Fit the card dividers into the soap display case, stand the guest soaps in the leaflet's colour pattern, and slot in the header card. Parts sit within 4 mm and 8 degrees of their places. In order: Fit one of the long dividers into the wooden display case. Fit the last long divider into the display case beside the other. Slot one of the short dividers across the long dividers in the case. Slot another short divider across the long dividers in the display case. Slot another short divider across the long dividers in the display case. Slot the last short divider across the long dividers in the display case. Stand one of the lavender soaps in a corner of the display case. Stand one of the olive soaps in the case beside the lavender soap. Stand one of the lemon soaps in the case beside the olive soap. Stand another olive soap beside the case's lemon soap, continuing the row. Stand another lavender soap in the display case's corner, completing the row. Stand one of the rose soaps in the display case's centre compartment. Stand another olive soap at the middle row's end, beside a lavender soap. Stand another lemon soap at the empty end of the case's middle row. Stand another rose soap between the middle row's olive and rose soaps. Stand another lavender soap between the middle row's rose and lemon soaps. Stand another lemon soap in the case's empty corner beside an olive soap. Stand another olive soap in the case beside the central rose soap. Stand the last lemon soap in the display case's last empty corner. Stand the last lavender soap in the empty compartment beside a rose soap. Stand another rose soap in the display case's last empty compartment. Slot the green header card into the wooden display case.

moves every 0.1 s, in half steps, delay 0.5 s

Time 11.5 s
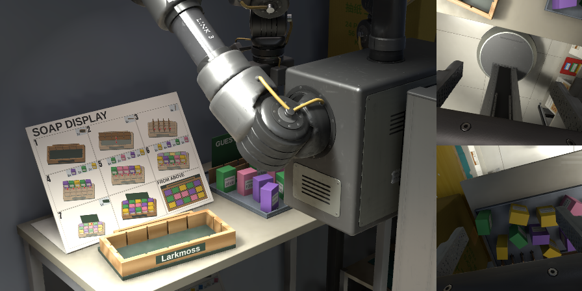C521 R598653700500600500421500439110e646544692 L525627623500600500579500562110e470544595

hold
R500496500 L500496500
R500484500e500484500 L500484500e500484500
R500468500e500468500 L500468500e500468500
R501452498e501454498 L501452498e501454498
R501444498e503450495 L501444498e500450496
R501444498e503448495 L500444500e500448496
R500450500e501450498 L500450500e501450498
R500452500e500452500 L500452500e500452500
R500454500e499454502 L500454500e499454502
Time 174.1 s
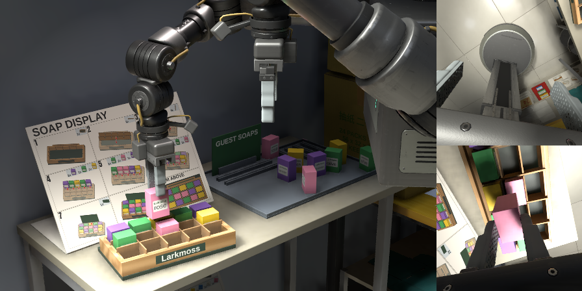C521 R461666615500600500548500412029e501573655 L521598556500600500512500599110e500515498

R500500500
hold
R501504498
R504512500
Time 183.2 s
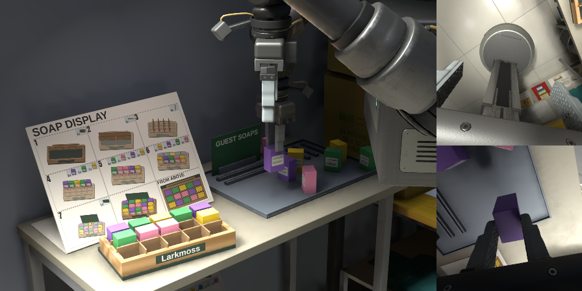C521 R532667681500600500548500412029e573576719 L521598556500600500512500599110e500514498

R406496394
R404496395
R406500398
R417506408
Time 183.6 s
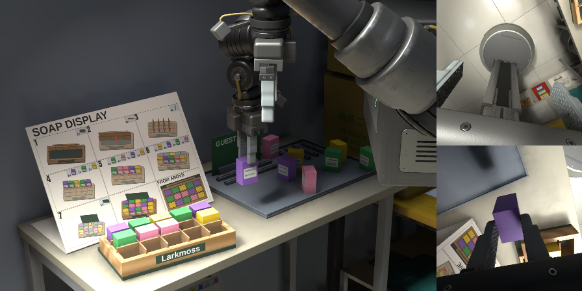C521 R511666658500600500548500412029e536572703 L521598556500600500512500599110e500515498

R435510427
R458514454
R478514476
hold
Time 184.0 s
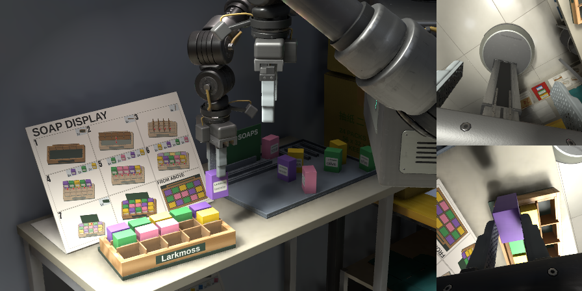C521 R493665637500600500548500412029e516572684 L521598556500600500512500599110e500515498

hold
hold
hold
R498510499
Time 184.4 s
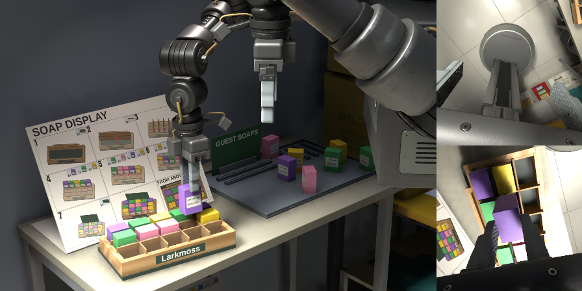C521 R482667625500600500548500412029e509574674 L521598556500600500512500599110e500515498

R497524501e496510494
R499542502
R501552503499502502500
R502554501
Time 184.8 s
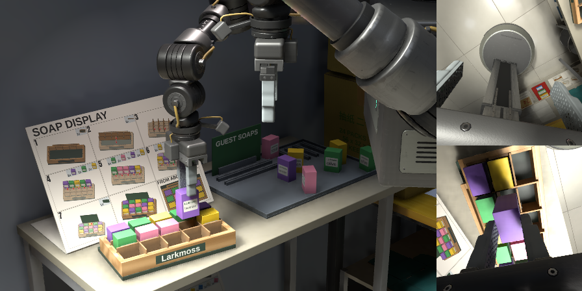C521 R481668624500600500548500412029e508575672 L521598556500600500512500599110e500515498

R500546500
R500536500
R500526500
R500514500
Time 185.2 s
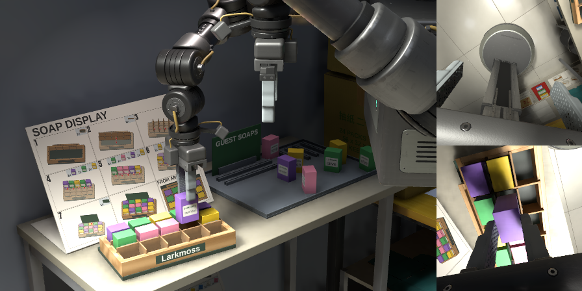C521 R480673624500600500548500412029e508579671 L521598556500600500512500599110e500515498

hold
hold
hold
R500498500500500500529
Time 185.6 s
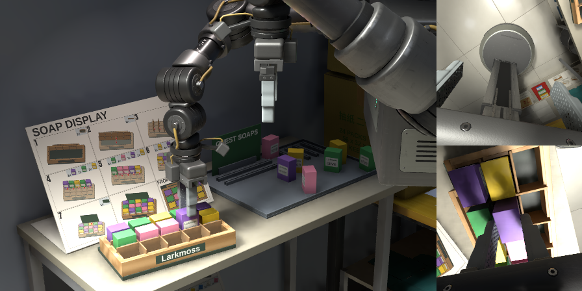C521 R481682624499600500547500412029e508583671 L521598556500600500512500599110e500515498

hold
hold
hold
hold
hold
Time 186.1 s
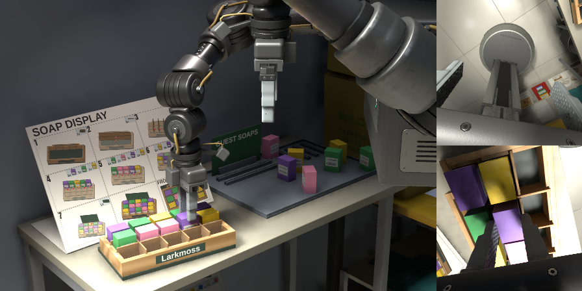C521 R481683624499600500547500412029e508585671 L521598556500600500512500599110e500515498

R502498501
R506490507
R514482518500498500500
R532478544500494500500
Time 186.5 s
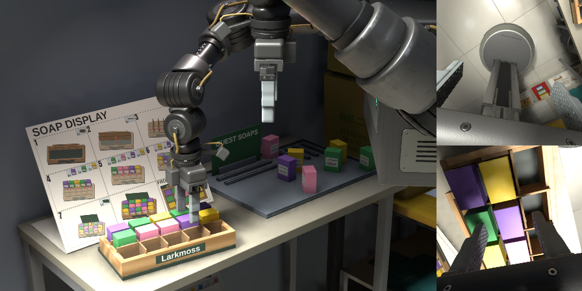C521 R480683624499600500547500412058e508585671 L521598556500600500512500599110e500515498

R553480571500488500500e542472571
R570484599500478500500e563476592
R580490611500470500500e582482603
R586496618501466498500e595486604
R588500619501466498500
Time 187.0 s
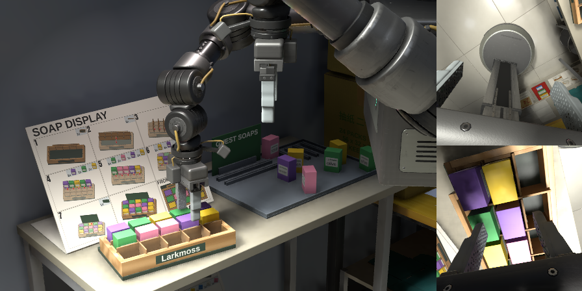C521 R481682625499600500547500412058e509584672 L521598556500600500512500599110e500515498

R586500618501466498500
R587500621500466500500
R584500617500464500500
R586500618500464500500
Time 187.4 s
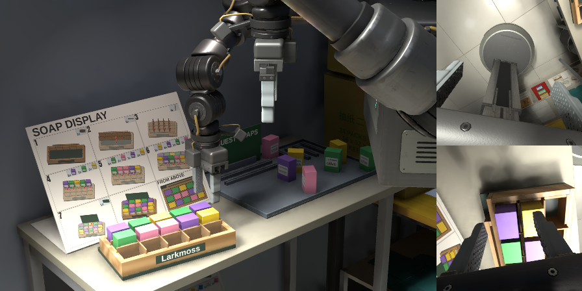C521 R493678642499600500558500419058e520579689 L521598556500600500512500599110e500515498

R586500618501464498500e633492551
R586500618501466498500e637492542
R584500617503466499500e638496532
R585500620502466501500e636500522
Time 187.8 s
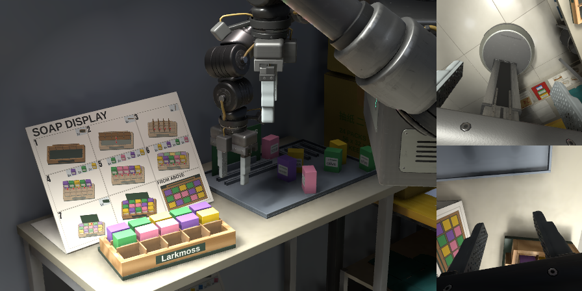C521 R510678665499600500575500434058e542578707 L521599556500600500512500599110e500515498

R585502620502464501500
R584504617500466500500
R578506607503470499500
R569510597503478499500
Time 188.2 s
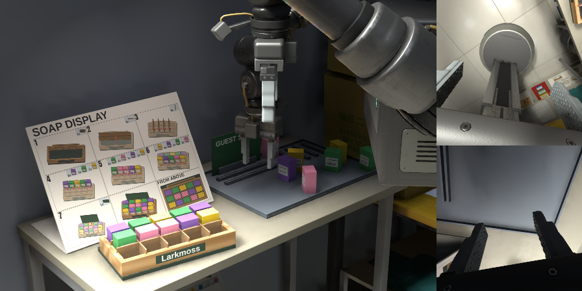C521 R528678690500600499590500456058e575576719 L521598556500600500512500599110e500515498

R547516569503486499500
R529518542
R512512517
hold
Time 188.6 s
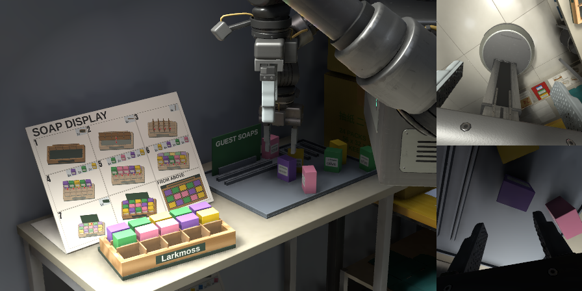C521 R542679711500600499597500475058e593577721 L521598556500600500512500599110e500515498

R500500500
hold
R500500500
R500506500
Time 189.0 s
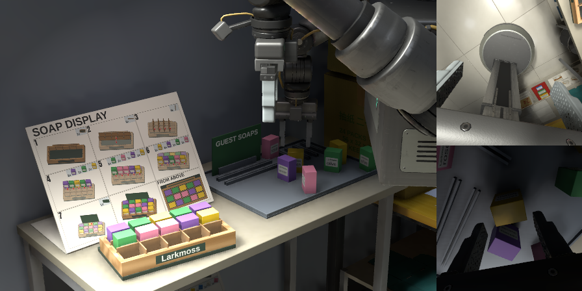C521 R552681725500600500599500485058e603578720 L521598556500600500512500599110e500515498

R497516501500498500500
R496524500
R496530500
R500526500
hold
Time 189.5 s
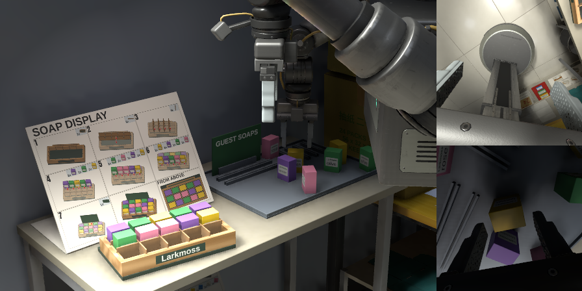C521 R553682726500600500599500485058e603578720 L521598556500600500512500599110e500515498

hold
hold
R500500500500500500495
hold
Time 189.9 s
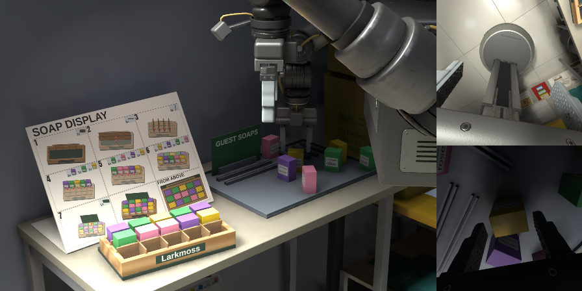C521 R552686726500600500599500486058e600578720 L521598556500600500512500599110e500515498

hold
R500498500500500500495
hold
R501498498500500500495
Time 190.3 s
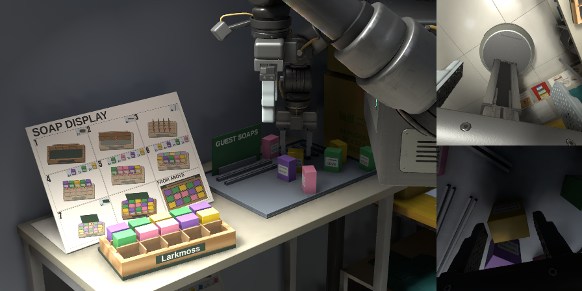C521 R553688726500600500599500486058e599578720 L521598556500600500512500599110e500515498

R501500498
R500500500500500500495
R500500500
hold
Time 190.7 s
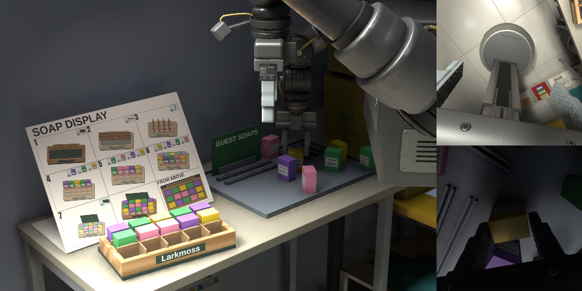C521 R552688726500600500599500486048e599578720 L521598556500600500512500599110e500515498

R500498500
R500486500
R498468499
R497438496
R495418491
R484414477
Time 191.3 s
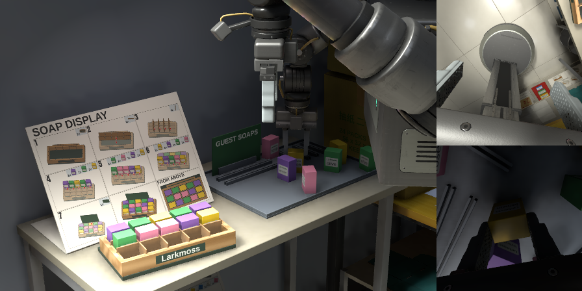C521 R552688726500600500599500486043e599578720 L521598556500600500512500599110e500515498

R468426456498498499500
R441448428498492499500
R422464403498488499500
R409480388500484500500
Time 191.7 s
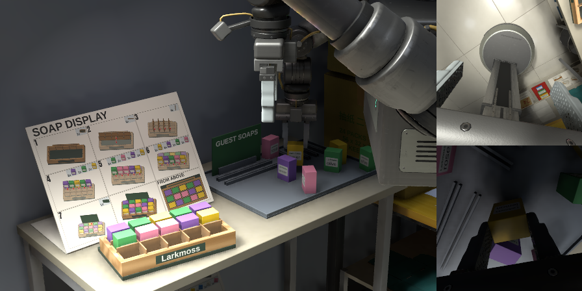C521 R552678726500600500599500486043e604577720 L521598556500600500512500599110e500515498

R407490383500482500500
R408496381498482499500
R408498381498482499500
R410500382500482500500e357496470
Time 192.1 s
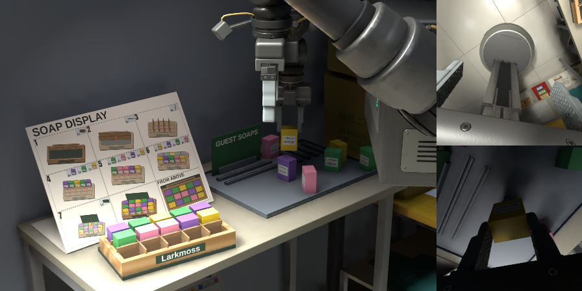C521 R543667714500600500599500490043e599576720 L521598556500600500512500599110e500515498

R409500384499482502500e358494459
R407498383499482502500e357492448
R405498382500482500500e357496433
R410498382500482500500e362484422 Le499500497
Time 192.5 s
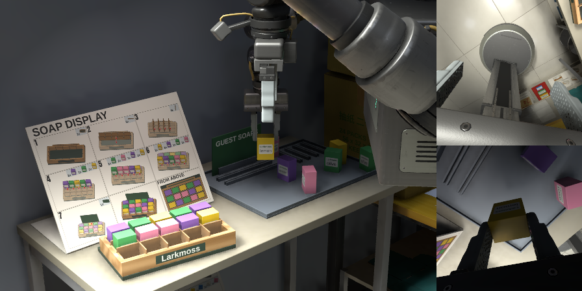C521 R527666694500600500600500500043e581575720 L521598556500600500512500599110e500515498

R408498381500482500500e369486412
R407498383499482502500e382488407
R407500383500482500500e390500400
R409500384500480500500e400498393
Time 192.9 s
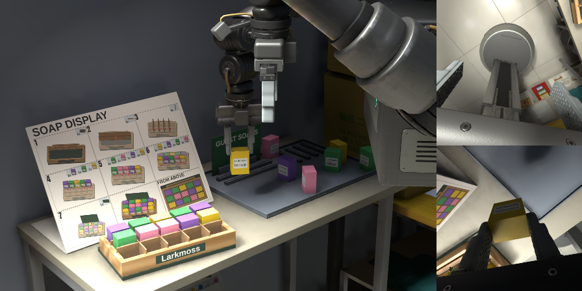C521 R507666669500600500599500514043e546574709 L521599556500600500512500599110e500515498

R409498384500482500500e410500387
R406496385499482502500e420498383
R407498383499482502500
R407500383501482503500
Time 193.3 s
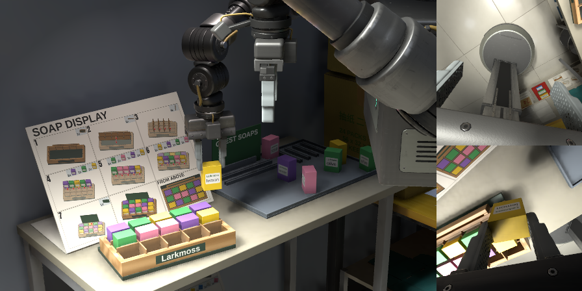C521 R489666646500600500597500525043e522572691 L521598556500600500512500599110e500514498

R409504384501482503500
R413506393501486503500
R423510406499490502500
R443514433499494502500
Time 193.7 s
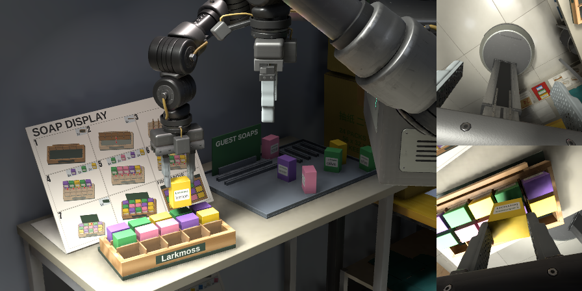C521 R474666627501600500593499536043e509572674 L521598556500600500512500599110e500514499

R466518460
R484514486
R496506498
hold
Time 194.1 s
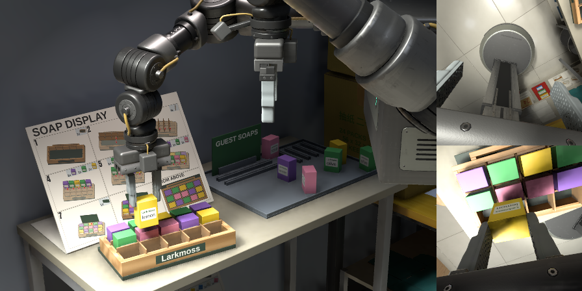C521 R457667605501600500589499545043e498574647 L521599556500600500512500599110e500514499

hold
hold
R501504498502500501500
R504512497
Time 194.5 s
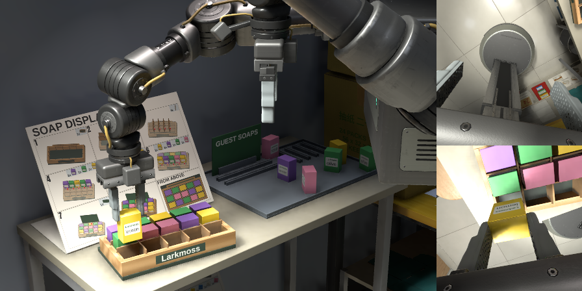C521 R451669597500600500588500547043e496577632 L521598556500600500512500599110e500514499

R503530499
R502548501
R502556501
R500552500
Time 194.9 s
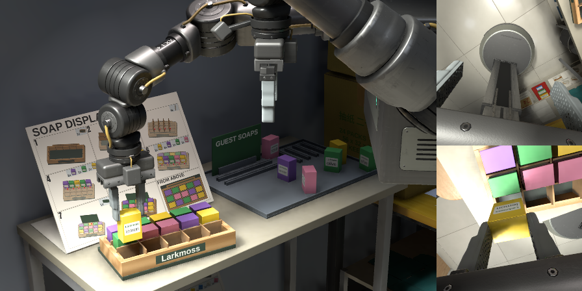C521 R451670598500600500588500547043e496577632 L521598556500600500512500599110e500514499

R500544500
R500538500
R500530500
R500522500
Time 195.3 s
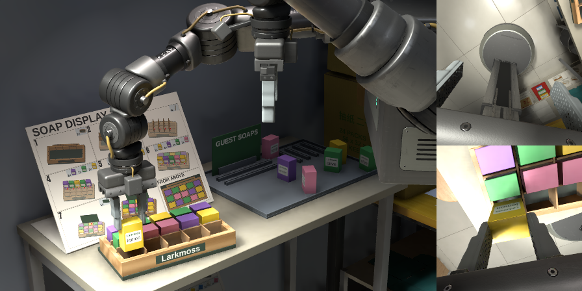C521 R452676598500600500588500547043e496581631 L521598556500600500512500599110e500514499

R500512500
hold
hold
R500502500502500501515
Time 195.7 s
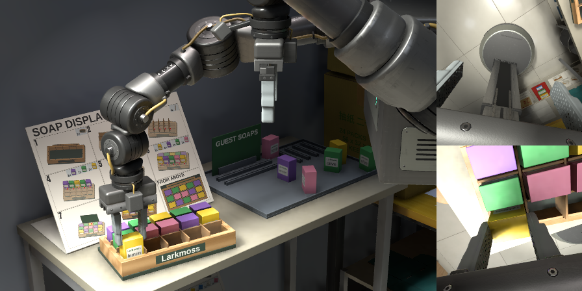C521 R452685598500600500588500547043e497587628 L521598556500600500512500599110e500514499

hold
R500502500500500500500
hold
R501490498
R501478498
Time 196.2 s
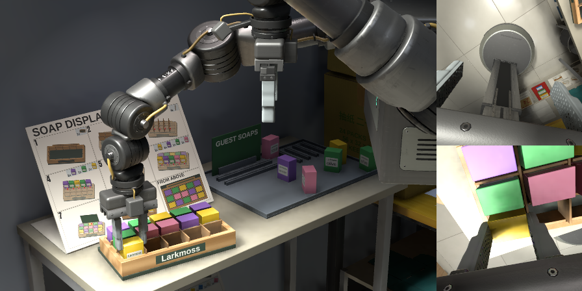C521 R452687598500600500588500547043e497589627 L521598556500600500512500599110e500514499

R506464505
R516454517
R538454538500502500500e500454580
R560460559500506500500
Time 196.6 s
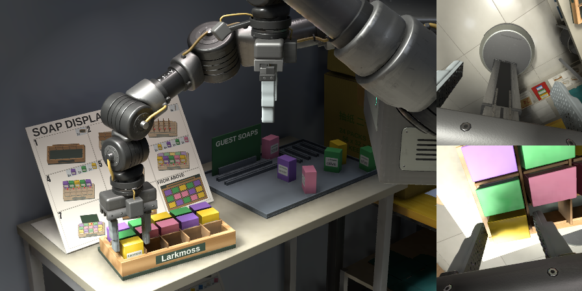C521 R451687598500600501588500547058e498590627 L521598556500600500512500599110e500514499

R584476584499512497500
R598486597499518497500
R604496602498522499500
R606502603498524499500
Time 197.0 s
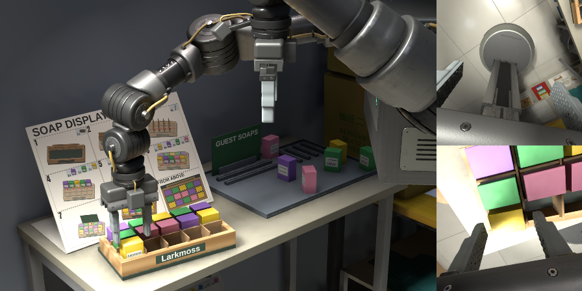C521 R453681598500600501588500547058e497585632 L521598556500600500512500599110e500514499

R603504600499524497500e563502620
R604504602501524498500e569498612
R606504603501524498500e579498610
R605504600499524497500e587502605
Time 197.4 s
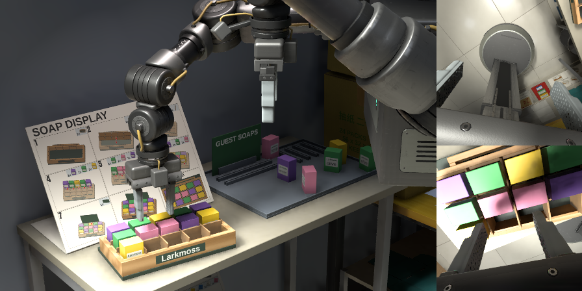C521 R469675615499600501592500539058e503579662 L521598556500600500512500599110e500515498

R603504600499524497500e596502601
R603504601498524499500e606498594
R601502601500524500500
R603502601501524498500
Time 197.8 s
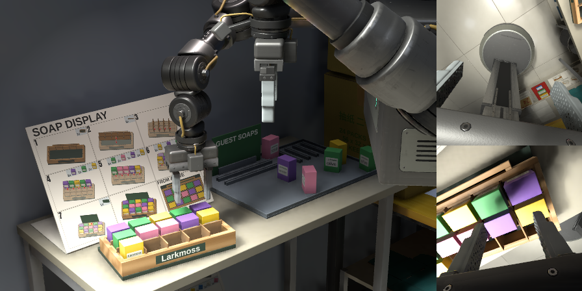C521 R486676632499600501596501526058e513580679 L521598556500600500512500599110e500515498

R603502600501524498500
R603504600500524500500
R603504600500524500500
R603504601500524500500
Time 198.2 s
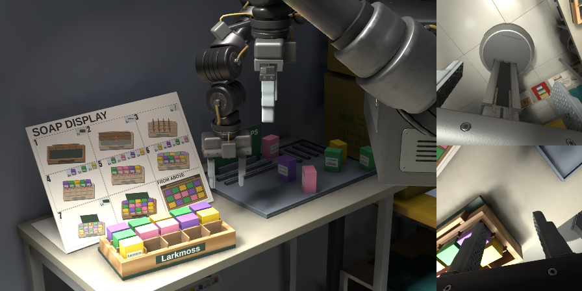C521 R508677654499600500600501508058e537579704 L521599556500600500512500599110e500515498

R601502601501522498500
R601502601500522500500
R601502601500524500500
R603504601500524500500
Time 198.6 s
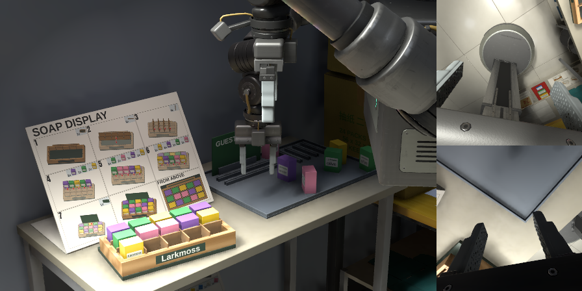C521 R525677671500600500600500494058e557579714 L521598556500600500512500599110e500515498

R601504601500524500500e636494478
R601504601500522500500e621498473
R596508596500520500500e604498472
R589512588501514498500e575492476
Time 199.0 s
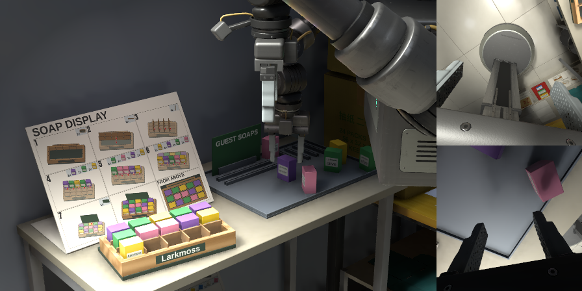C521 R544678691500600500598500479058e588578720 L521598556500600500512500599110e500515498

R571516571503508499500e551494482
R545518545e525502490
R522516524e508500497
hold
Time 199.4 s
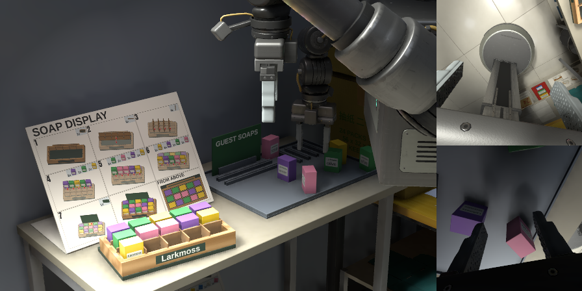C521 R564678710500600500593500464058e616576717 L521598556500600500512500599110e500515498

hold
hold
R501498498500502500500
hold
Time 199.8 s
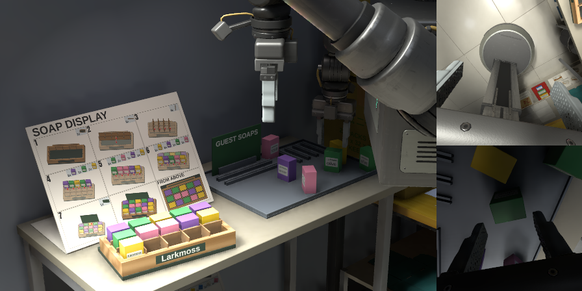C521 R579682725500600500591500458058e627576714 L521598556500600500512500599110e500515498

R500500500
R498502499
R497510501500498500500
R497520501500496500500
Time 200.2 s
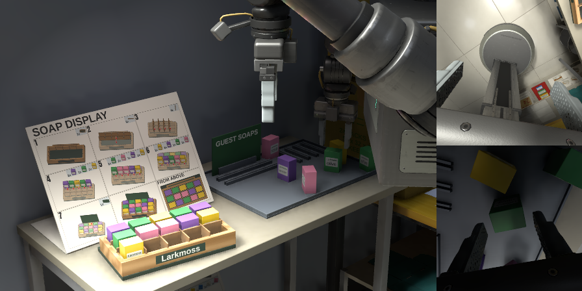C521 R579682725500600500591500458058e627575714 L521598556500600500512500599110e500515498

R497528501
R498530499
R500520500
hold
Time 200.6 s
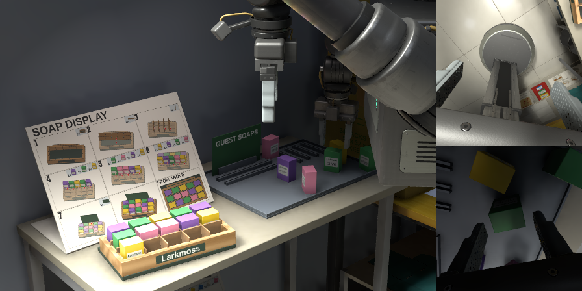C521 R579682725500600500590500457058e627575714 L521598556500600500512500599110e500515498

hold
R501500498
hold
hold
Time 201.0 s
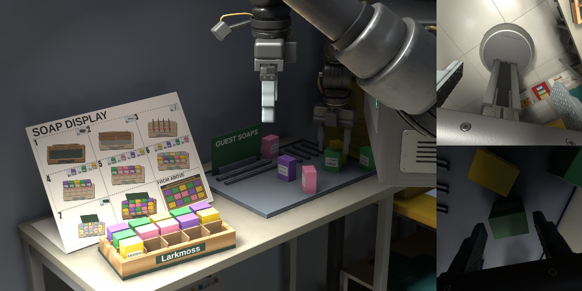C521 R579687726500600500591500459058e623576715 L521598556500600500512500599110e500515498

R500500500500500500495
hold
hold
R501498498500500500495
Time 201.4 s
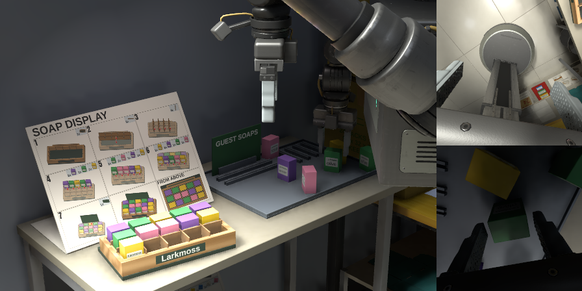C521 R579688726500600500591500459058e623576715 L521598556500600500512500599110e500515498

hold
R500498500500500500495
R500500500
R500500500500500500495
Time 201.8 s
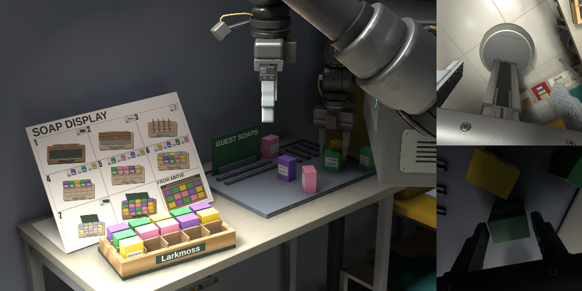C521 R579688726500600500591500459053e623576715 L521598556500600500512500599110e500515498

hold
hold
R498492499
R498478499
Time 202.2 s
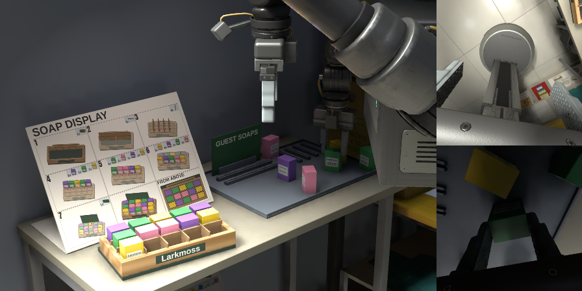C521 R579688726500600500591500459044e623576715 L521598556500600500512500599110e500515498

R500460500
R503444499e532492489
R495440491e530496488
R482450478
R459464456500496500500
R436474430498490499500
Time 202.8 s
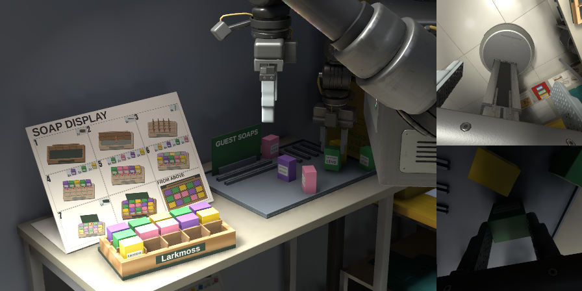C521 R578686726500600500591500459043e623576715 L521598556500600500512500599110e500515498

R415480409498482499500
R407486397498478499500
R403490392500474500500
R403490392500474500500
